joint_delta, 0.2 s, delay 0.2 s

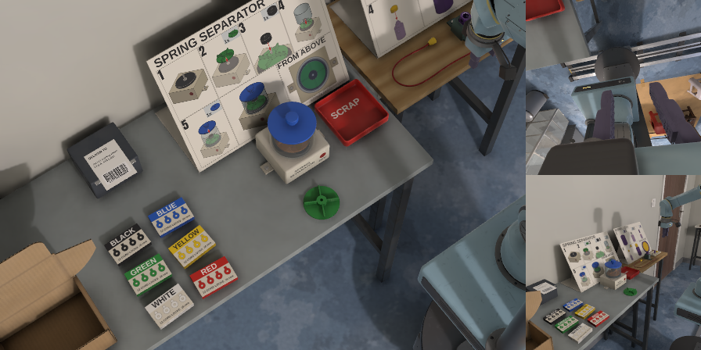R joints 8 -3 -2 115 -22 79 -32, 390 -55 1048, 1 1 -100, 0 -100 -1, 40. Torso joints 412. Camera -221 815 2521, 39 -23 -89, -57 -82 -4

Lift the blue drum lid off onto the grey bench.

R420561579458504475669500
